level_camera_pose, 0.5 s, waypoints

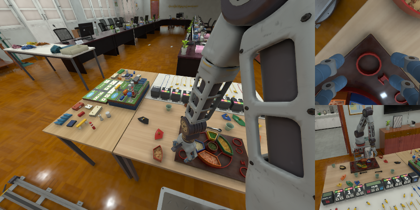R 142 588 256, 1 100 0, -55 1 84, 65, tips 18 -40 147, 18 41 146, -18 40 146, -18 -40 146. Base. Head 15 42. Camera 674, 0 67 74, 100 0 0
R536647314501600500445501584065t500500500i500500500m500500500r500500500 B500500500 E500500

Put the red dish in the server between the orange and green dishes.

R508648317500600500402500519065
